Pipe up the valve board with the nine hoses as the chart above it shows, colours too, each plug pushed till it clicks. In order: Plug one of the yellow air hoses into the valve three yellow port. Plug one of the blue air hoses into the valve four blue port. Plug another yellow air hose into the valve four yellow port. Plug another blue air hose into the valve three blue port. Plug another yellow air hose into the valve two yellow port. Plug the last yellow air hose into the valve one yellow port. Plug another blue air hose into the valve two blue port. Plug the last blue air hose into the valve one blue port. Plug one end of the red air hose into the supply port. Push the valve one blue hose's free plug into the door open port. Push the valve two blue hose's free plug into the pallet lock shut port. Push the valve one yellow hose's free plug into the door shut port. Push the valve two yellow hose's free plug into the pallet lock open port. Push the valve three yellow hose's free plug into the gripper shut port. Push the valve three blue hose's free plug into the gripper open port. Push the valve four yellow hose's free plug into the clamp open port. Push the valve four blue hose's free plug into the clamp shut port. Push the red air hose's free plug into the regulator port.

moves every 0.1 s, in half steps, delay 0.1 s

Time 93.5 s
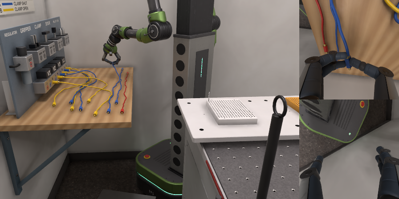C522 R582679682463592515411460522126t500425646i512574647m488574647e596536669 L435599667501596527401505487003t500509627i512489630m488488632e515538596

L458460435502454494500
L454468433502454494500
L452476434501454496500
L461486448501464496500
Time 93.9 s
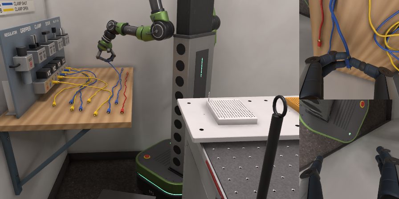C522 R582679682463592515411460522126t500425646i512574647m488574647e596536669 L428593656497596528408509461003t500509627i512489630m488488632e518538602

L478492469
hold
Lt500485490i500513493m500517490
L500500500t500488492i500510494m500515491
